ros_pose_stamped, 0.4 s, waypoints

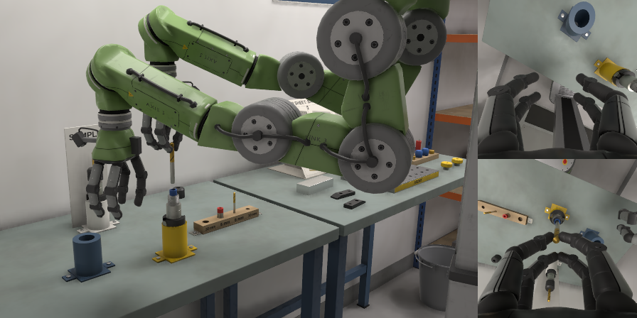R 547 52 1121, 0 0 -100, 0 100 0, 4, tips 18 -11 146, 18 9 145, -18 6 144, -18 -5 144. L 516 241 1046, 0 0 -100, 18 -98 0, 57, tips 18 37 147, 18 -37 146, -18 -36 146, -18 36 146. Base. Camera -98 909 1362, 46 -85 -25, -88 -47 1
right_pose: {position: {x: 0.5471, y: 0.0517, z: 1.1212}, orientation: {x: -0.001, y: 1.000, z: -0.002, w: 0.001}}
right_gripper: {position: 0.0043}
right_thumb: {thumb_x: 0.0185, thumb_y: -0.0111, thumb_z: 0.1456}
right_index: {index_x: 0.0184, index_y: 0.0092, index_z: 0.1455}
right_middle: {middle_x: -0.0184, middle_y: 0.0059, middle_z: 0.1439}
right_ring: {ring_x: -0.0184, ring_y: -0.0051, ring_z: 0.1440}
left_pose: {position: {x: 0.5160, y: 0.2411, z: 1.0462}, orientation: {x: -0.996, y: -0.090, z: -0.001, w: 0.001}}
left_gripper: {position: 0.0574}
left_thumb: {thumb_x: 0.0181, thumb_y: 0.0366, thumb_z: 0.1466}
left_index: {index_x: 0.0184, index_y: -0.0368, index_z: 0.1465}
left_middle: {middle_x: -0.0184, middle_y: -0.0364, middle_z: 0.1464}
left_ring: {ring_x: -0.0184, ring_y: 0.0363, ring_z: 0.1463}
base: {forward: 0.0000, left: 0.0000, turn_left: 0.000}

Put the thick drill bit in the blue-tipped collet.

right_pose: {position: {x: 0.5466, y: 0.0513, z: 1.1152}, orientation: {x: -0.001, y: 1.000, z: -0.002, w: 0.001}}
right_gripper: {position: 0.0000}
right_thumb: {thumb_x: 0.0185, thumb_y: 0.0019, thumb_z: 0.1397}
right_index: {index_x: 0.0184, index_y: -0.0068, index_z: 0.1385}
right_middle: {middle_x: -0.0184, middle_y: -0.0067, middle_z: 0.1375}
right_ring: {ring_x: -0.0184, ring_y: 0.0079, ring_z: 0.1376}
left_pose: {position: {x: 0.5161, y: 0.2415, z: 1.0460}, orientation: {x: -0.996, y: -0.089, z: 0.000, w: 0.001}}
left_gripper: {position: 0.0579}
left_thumb: {thumb_x: 0.0180, thumb_y: 0.0368, thumb_z: 0.1466}
left_index: {index_x: 0.0184, index_y: -0.0372, index_z: 0.1465}
left_middle: {middle_x: -0.0184, middle_y: -0.0367, middle_z: 0.1464}
left_ring: {ring_x: -0.0184, ring_y: 0.0364, ring_z: 0.1463}
base: {forward: 0.0001, left: -0.0001, turn_left: 0.000}
